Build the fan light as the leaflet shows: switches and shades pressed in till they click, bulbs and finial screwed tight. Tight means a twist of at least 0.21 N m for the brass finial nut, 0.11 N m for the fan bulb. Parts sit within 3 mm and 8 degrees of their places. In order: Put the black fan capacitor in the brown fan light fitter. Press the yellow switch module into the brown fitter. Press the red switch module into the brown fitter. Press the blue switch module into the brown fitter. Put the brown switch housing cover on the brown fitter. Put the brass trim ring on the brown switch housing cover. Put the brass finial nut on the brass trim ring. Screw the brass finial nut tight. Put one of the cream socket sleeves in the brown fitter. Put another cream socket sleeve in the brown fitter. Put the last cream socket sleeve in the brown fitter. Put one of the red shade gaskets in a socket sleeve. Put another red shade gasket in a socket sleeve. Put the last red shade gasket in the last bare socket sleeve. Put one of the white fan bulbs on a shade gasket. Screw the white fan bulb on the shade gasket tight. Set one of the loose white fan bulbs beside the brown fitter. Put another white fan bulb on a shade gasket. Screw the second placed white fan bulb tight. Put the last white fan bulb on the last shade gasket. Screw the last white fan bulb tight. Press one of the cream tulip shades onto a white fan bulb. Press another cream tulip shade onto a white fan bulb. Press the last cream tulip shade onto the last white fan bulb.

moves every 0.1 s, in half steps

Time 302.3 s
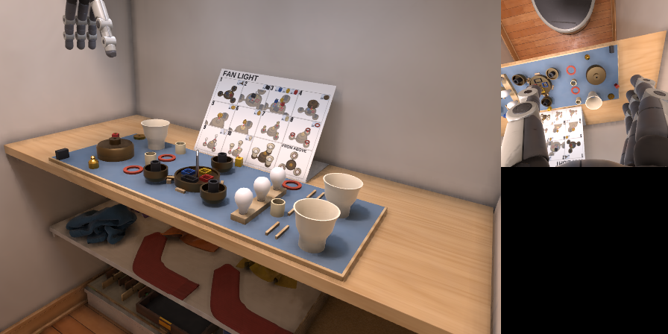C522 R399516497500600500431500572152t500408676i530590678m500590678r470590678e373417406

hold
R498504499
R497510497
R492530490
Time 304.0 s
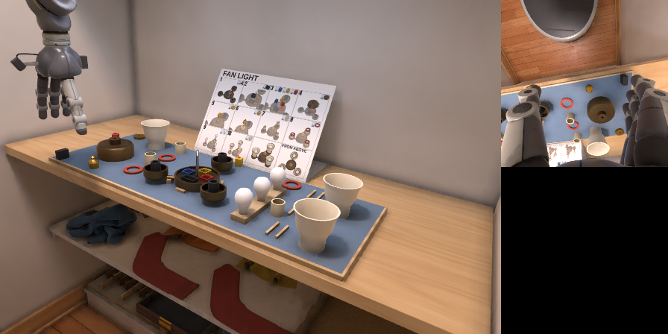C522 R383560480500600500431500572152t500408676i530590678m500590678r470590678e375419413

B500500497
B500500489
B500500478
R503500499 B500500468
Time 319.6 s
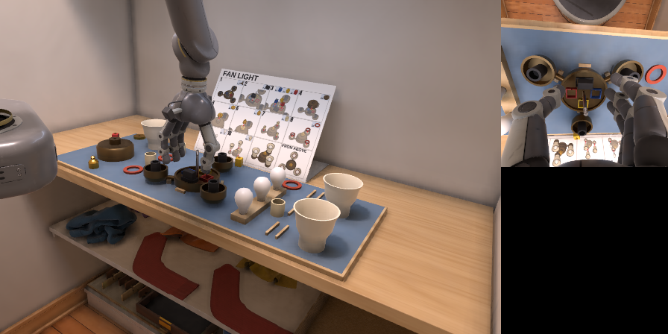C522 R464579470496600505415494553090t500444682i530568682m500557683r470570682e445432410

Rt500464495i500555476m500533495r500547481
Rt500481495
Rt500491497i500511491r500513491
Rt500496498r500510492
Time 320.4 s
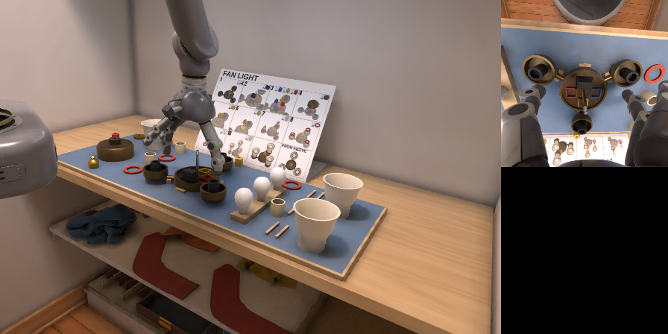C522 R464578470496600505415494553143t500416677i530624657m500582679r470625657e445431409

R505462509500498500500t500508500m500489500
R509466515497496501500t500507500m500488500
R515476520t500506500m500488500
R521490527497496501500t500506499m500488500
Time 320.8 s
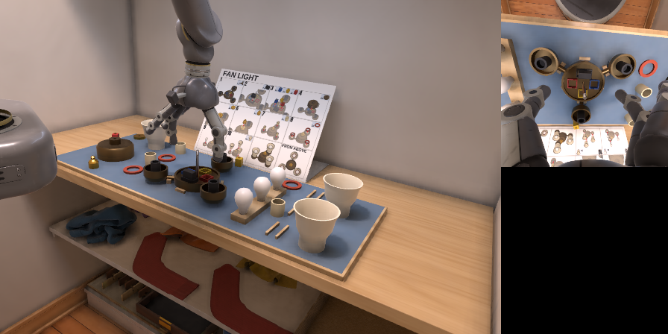C522 R466571473495600504414494551117t500426676i530625657m500567678r470625657e442430408

R523498532496494500500t500507499m500488500
R530500540495494502500t500508499m500488500
R534500546495494502500t500509500m500488500
R537500550494494499500t500509500m500488500
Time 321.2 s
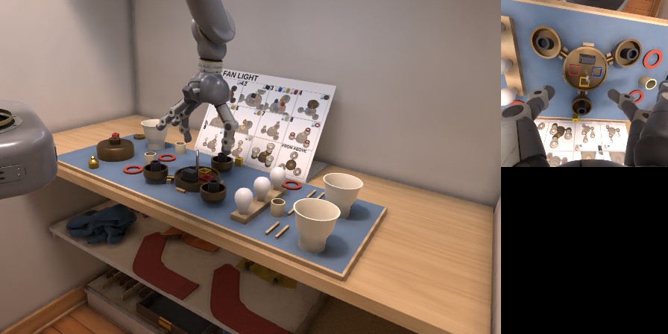C522 R472570480494600500412495548098t500433676i530625657m500554678r470625657e447435414

R537500552494492499500t500509500m500488500
R538500555494492499500t500510500m500488500
R541500554494492499500t500510500m500488500
R538500555494492499500t500510500m500488500
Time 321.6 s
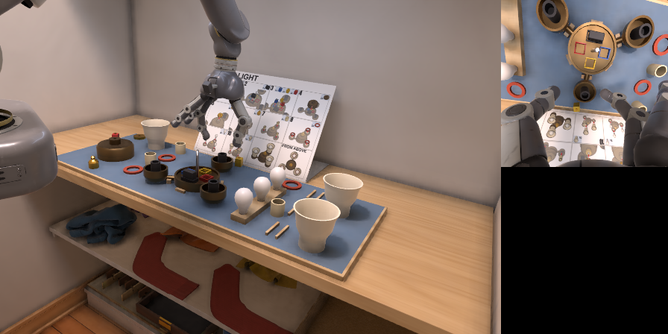C522 R480570492494600495410497543073t500443676i530625657m500540678r470625657e452445424

R537502552494492499500t500512500m500488500
R536502552496492500500t500512500m500495500
R533502548496494500500t500512500m500495500
R530506540496494498500t500512500m500498500
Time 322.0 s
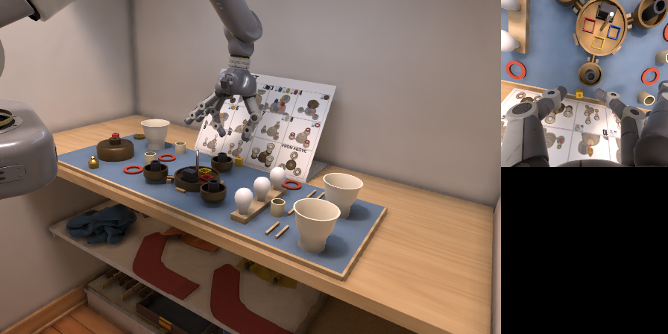C522 R488570504494599490407498537049t500456676i530625657m500528678r470625657e455457433

R525516536496494498500t500512500
R522534530496496498500t500504500m500499500
R516550523498498499500t500502499i500498502m500494498r500498502
R513554515498498499500t500503500i500501500m500499500r500500501
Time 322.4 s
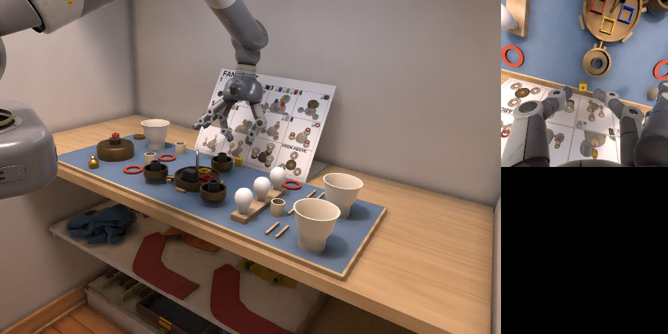C522 R493576511494599486406499534037t500466676i530625657m500526678r470625657e457469441

R507550510t500505500m500501500
R502534505
R501516503t500501500i500499501m500499500
R502504501t500503499i500498501m500493498r500499501
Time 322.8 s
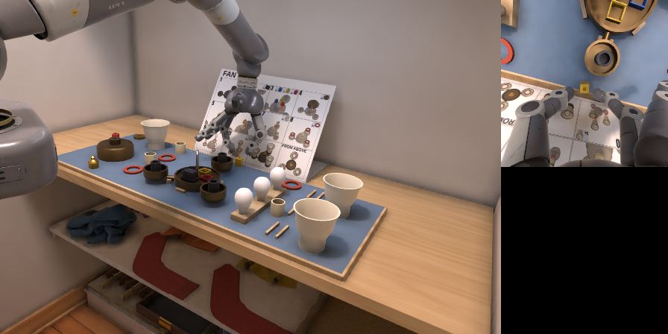C522 R495585513494599485406500533032t500470676i530624657m500526678r470624658e458475444

Rt500502500i500500499m500498500r500501499
Ri500501499m500503501
hold
R500502500500498500500i500501499r500502498
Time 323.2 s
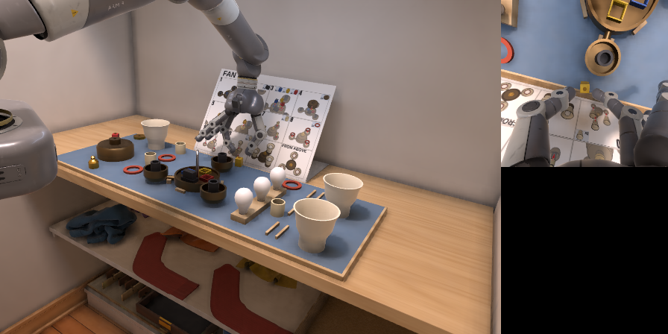C522 R495585513495599485406500533030t500472676i530625657m500525678r470623659e458475444

R498516499500496500500m500501500
R498528499500494500500
R498530499500494500500r500503497
R500524500
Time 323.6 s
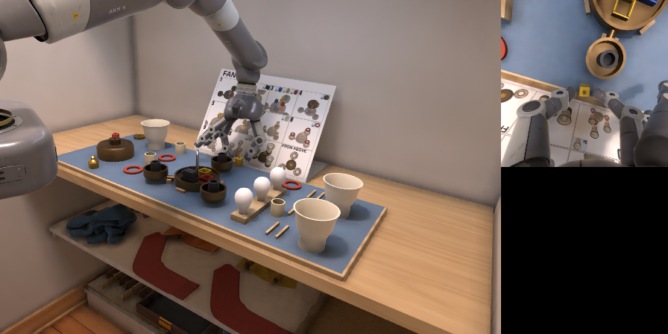C522 R495590513495599485404500530031t500472676i530624657m500526678r470623659e458478445

R500516500
R500510500
hold
hold
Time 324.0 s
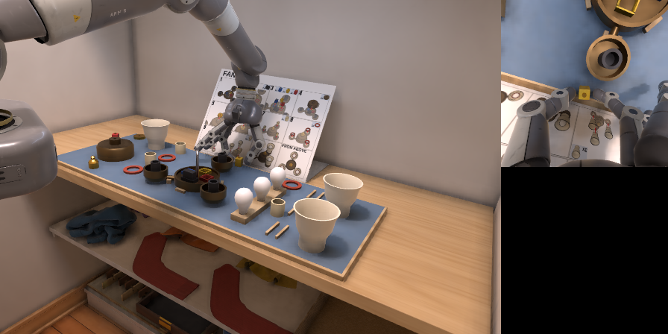C522 R495593513495599485404500529031t500472676i530624657m500526678r470622659e458479445

hold
Rt500508500m500492500r500502498
Rt500501500m500497500
Rt500507498i500497503m500488496r500499500
Rt500505500i500501500m500495500r500503497
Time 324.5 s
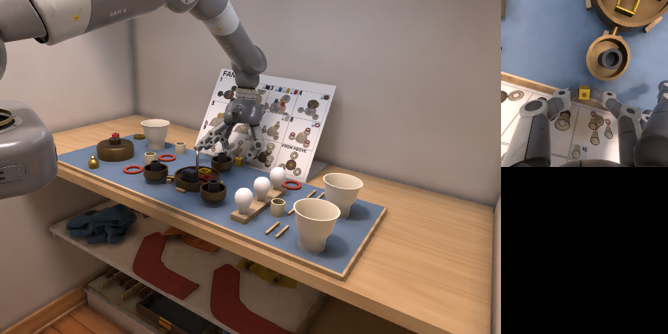C522 R495593513495599485404500529021t500476675i530624657m500520677r470621661e458479445

Rt500504501i500501500m500497501
Rt500502500i500501500m500497500r500505495
Rt500508496i500496504m500485493r500501499
Rt500515493i500492507m500475487r500497503
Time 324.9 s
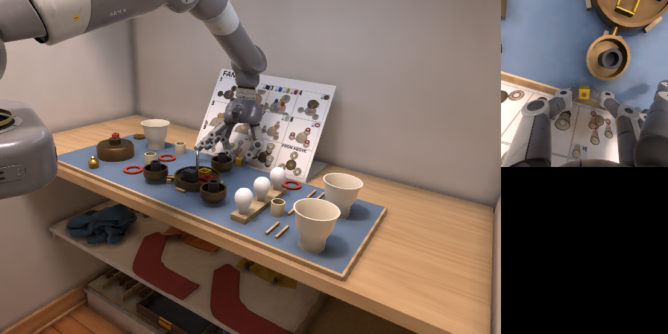C522 R495593513495599485404500529016t500478676i530624658m500517677r470619662e458479445

R500498500t500516493i500493506m500475488r500494504
R500490500t500517493i500492506m500474488r500493505
R499470497500502500500i500491506r500493505
R493446490i500492506r500492505
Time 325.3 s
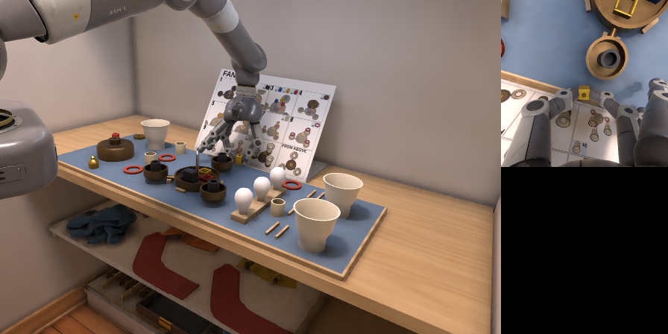C522 R495590513495599485405500530014t500479675i530613666m500516676r470612668e458477444

R479432473500506500500i500492505r500492505
R462428449500514500500i500492505r500494504
R447448429499518502500i500496502r500494503
R436484415500522504500i500495503r500496502
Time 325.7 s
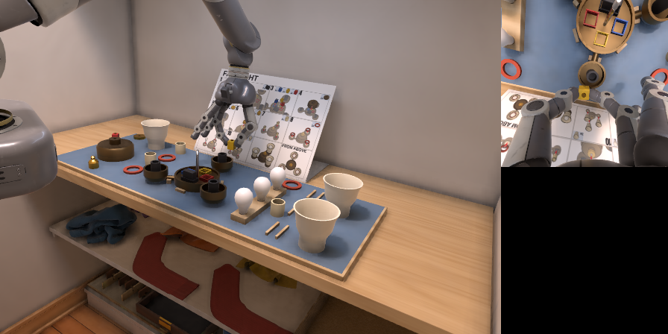C522 R487576503494599486408500538014t500479675i530605672m500516676r470603673e455458435

R432514414500522504500
R437532421499520502500i500495502r500497501
R450534437499516502500
R471524462499510502500i500498501r500496501
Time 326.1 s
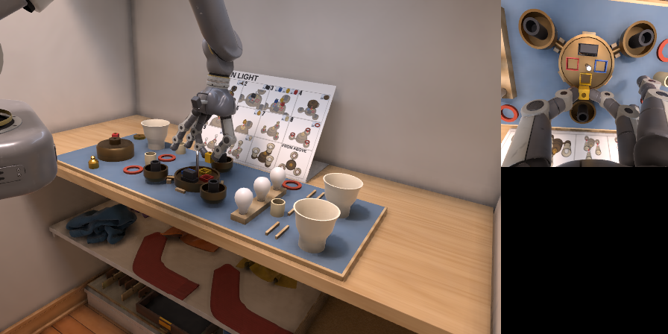C522 R473582486491599488415499552014t500479675i530599674m500516676r470598675e452447426

R488512483499506502500i500496502r500496502
hold
hold
hold
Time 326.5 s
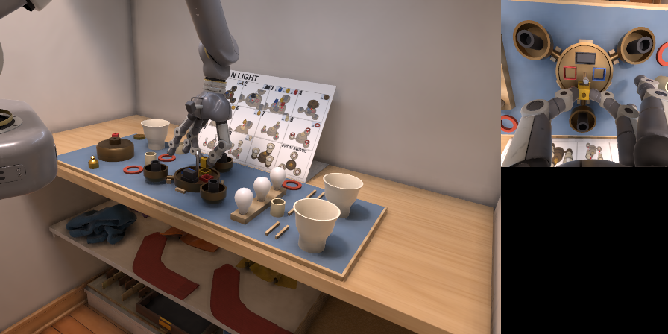C522 R472583484490599488416498554014t500479675i530595676m500516676r470595677e452446426

hold
hold
R498504499497498501500
R497508501494496499500
R499512502
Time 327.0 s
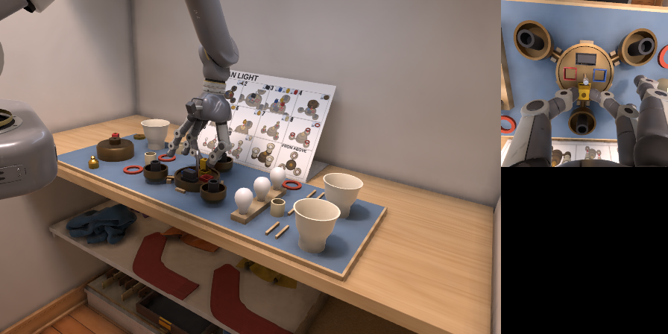C522 R472584484490599486415499553014t500479675i530595676m500516676r470594677e452448427

R497516501
R501516498
R501512498
R500514500
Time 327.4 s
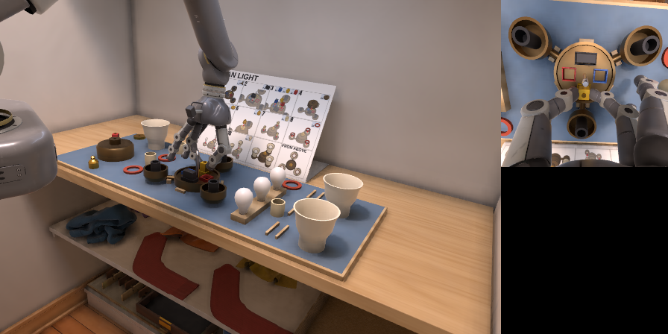C522 R472587484491598485415500553014t500479675i530595676m500516676r470594677e453449428

R500518500
R498520499
R498520499
R500516500
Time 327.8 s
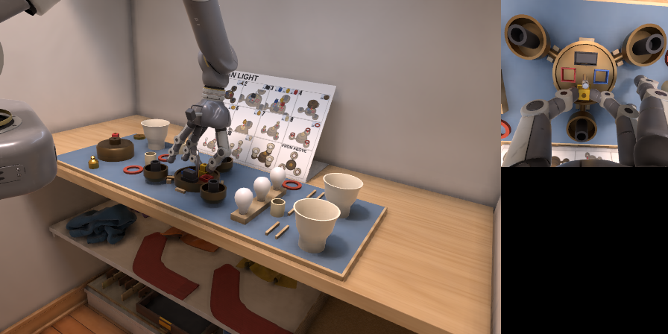C522 R472588484491598485415500553013t500480674i530595676m500516676r470594677e453450429

R500512500
R500506500
R500500500
R500498500
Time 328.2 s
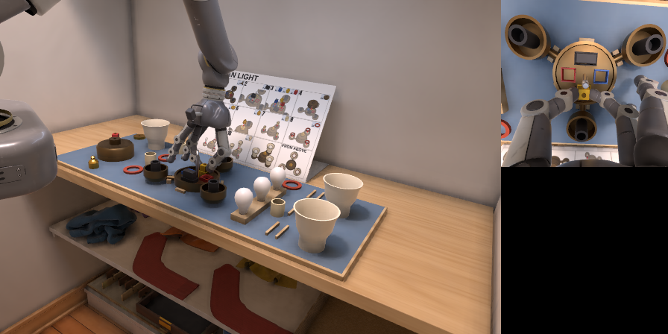C522 R472588484491598485415500553014t500479674i530595676m500516676r470594677e453450429

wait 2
R500498500t500509497m500487495
Rt500501500m500499500
R500496500t500499500m500501500
R500494500t500497500m500502500
R500490500t500497499m500503499
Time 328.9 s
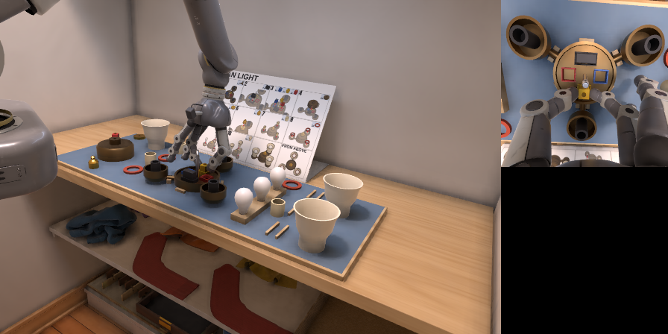C522 R472588484491598485415500553018t500477675i530595676m500519677r470594677e453450429

R497482501t500497499
R493462506501502498500i500502499m500503500r500502499
R483442514501506498500t500498501i500515492m500504501r500516491
R455432536503516499500t500498501i500519489m500504501r500519489
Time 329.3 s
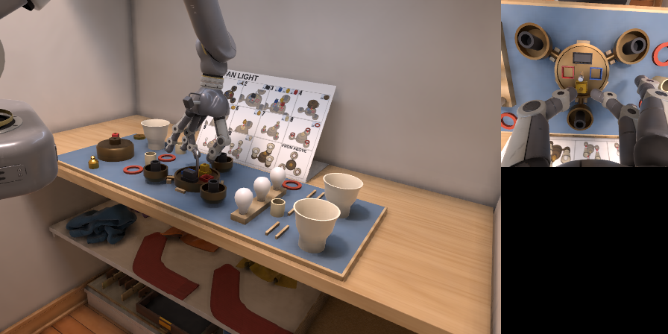C522 R470579485491599486416500555024t500474675i530599675m500522677r470598675e449445426

R425438562505524498500t500498501i500516490m500504501r500519488
R400460584507530494500i500514490r500515489
R384482599506536492500i500512491r500512491
R377494604506538492500
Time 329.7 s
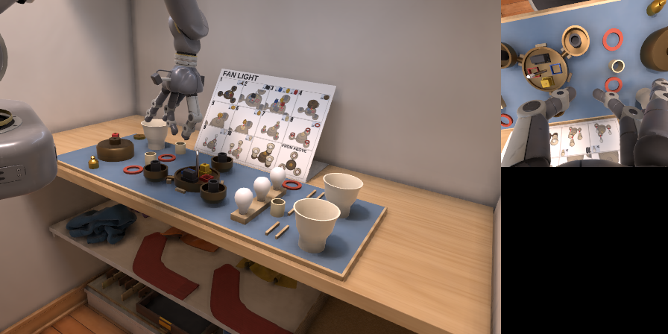C522 R449570503493599493431501573029t500473675i530621661m500525678r470621660e437441432

R375498603508538493500i500504496r500504497
R377500604509540491500r500501499
R377502604507540490500i500503497
R375508605507538490500i500503497
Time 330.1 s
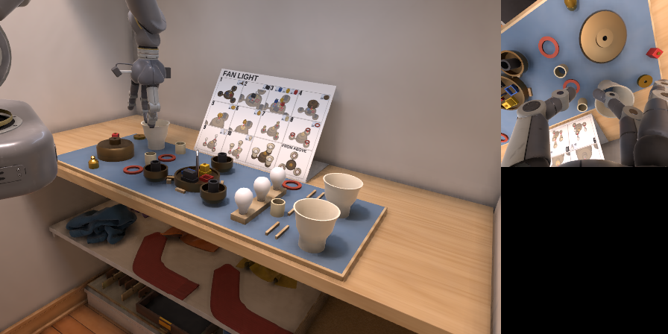C522 R421570526499600498457501590029t500473675i530621660m500525678r470623658e420445445

R375518605507538490500r500502498
R381536601505536489500
R391554593504532491500i500503497
R417560570503526493500
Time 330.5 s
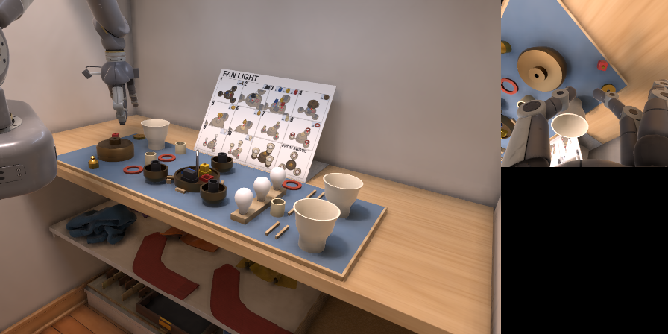C522 R394577548506600500484501599030t500473675i530620661m500526678r470623659e400462461

R448552546503516495500
R476534524503508497500i500503497
R494520508
R504508502i500503497
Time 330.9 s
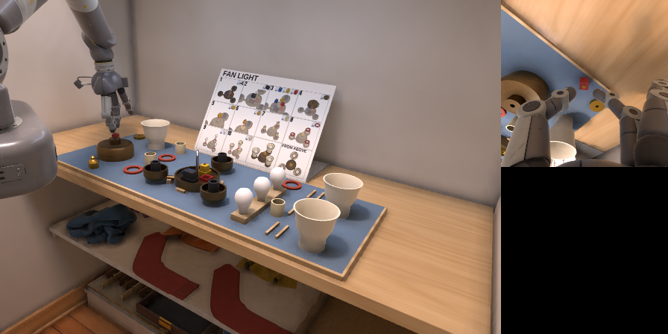C522 R386585555509600500492501600030t500473675i530618663m500526678r470623659e393474466

Ri500506494
hold
hold
R501514498500502500500
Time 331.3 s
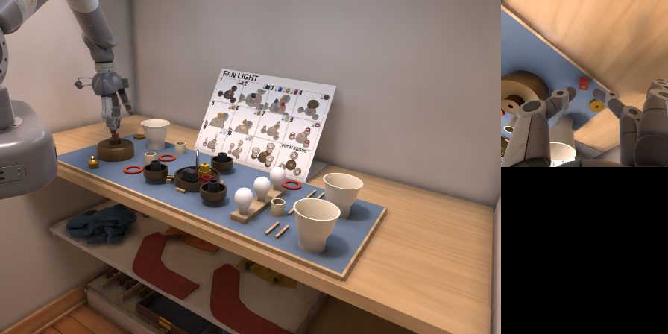C522 R387585555509600501492500600030t500473675i530618662m500526678r470623659e393473466

R499528497
R499532497
R501524498
R501516498
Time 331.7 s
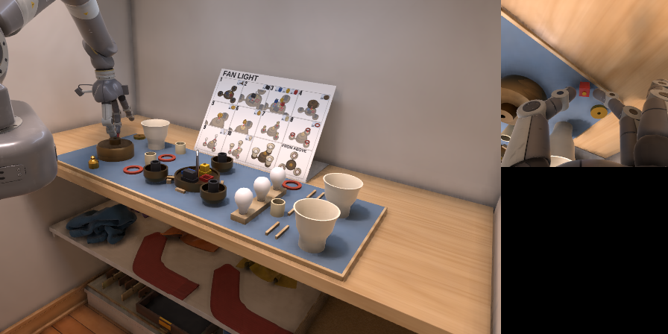C522 R387591554509600500493500600030t500473675i530619662m500526678r470623659e393477467

R500510500
hold
R500500500
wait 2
Rt500503500m500497500r500502498
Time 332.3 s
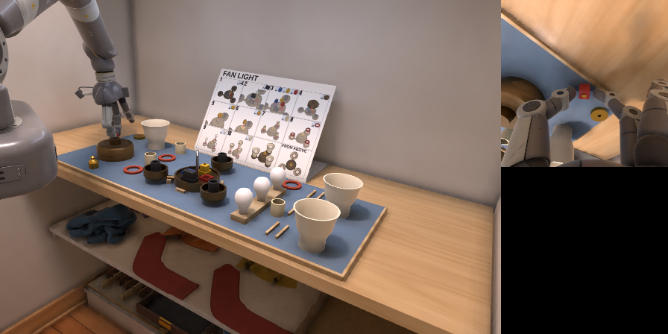C522 R387593554509600501493500600030t500473675i530619662m500526678r470623659e393477468

Rt500511500m500489500
Rt500504499i500505496m500494498r500501499
Rt500501500i500506495m500499500r500502498
Rt500502500m500496499
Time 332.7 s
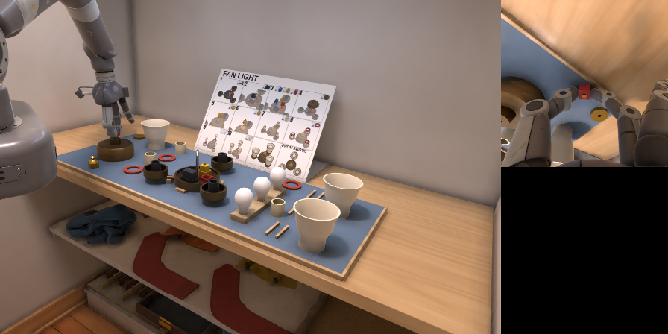C522 R387593554509600501493500600019t500478675i530621660m500520677r470622660e393477468

Rt500510497i500500499m500485495r500500499
Rt500517494i500495505m500475490r500496503
Rt500518493i500493506m500473488r500493505
Ri500492506r500494504
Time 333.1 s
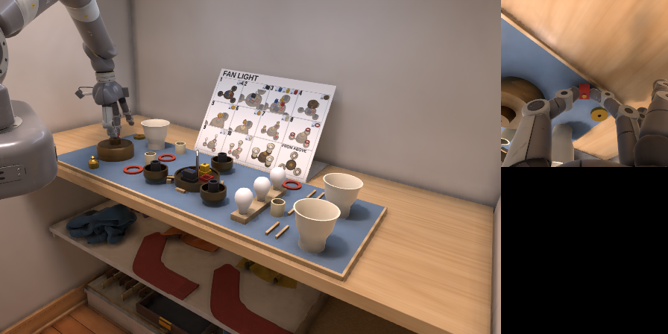C522 R387593554509600501493500600014t500480675i530618663m500517677r470611668e393477468

R501494498500502500500i500492506r500496503
R503482497500504500500i500492506
R515458487500518500500i500492505r500501499
R530432472500536500500i500492505
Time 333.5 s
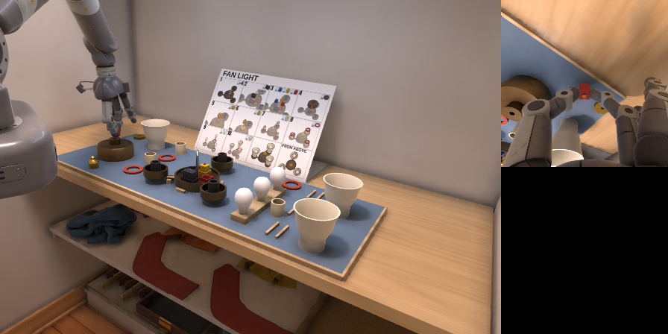C522 R389586552509600500504500600014t500480675i530607670m500517677r470607671e394473466

R550408453502562501500
R568398434500584500500t500517493i500494503
R582410423498598499500
R586432418497606501500i500495502r500504497
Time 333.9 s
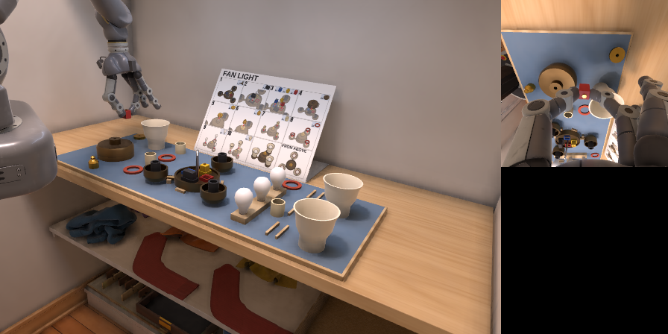C522 R402568540508600497556498583014t500480675i530601673m500517677r470603673e397453455

R586460418497608501500i500495502
R589482417497608501500i500495502
R589494417498608499500
R589498417498608499500
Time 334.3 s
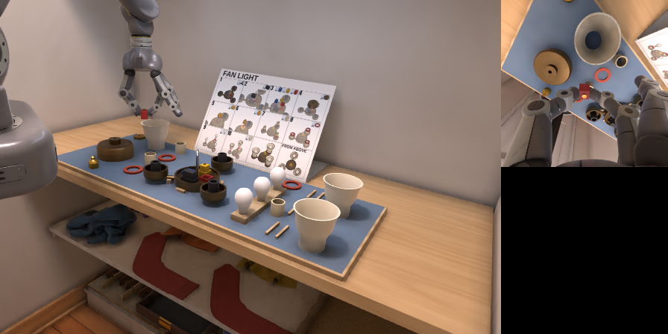C522 R422562522502600492599499513014t500480675i530596675m500517677r470602674e401441445

R587500417498608499500
R587500417500608500500
R587500417500606500500
R588500415497606501500
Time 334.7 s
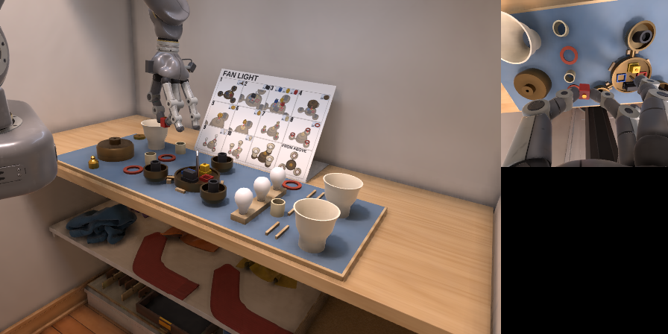C522 R444562501494600494568500427014t500480675i530596676m500517677r470601674e405435438

R587500417497606501500
R586500418498606499500
R586502418498606499500
R583506419498602499500
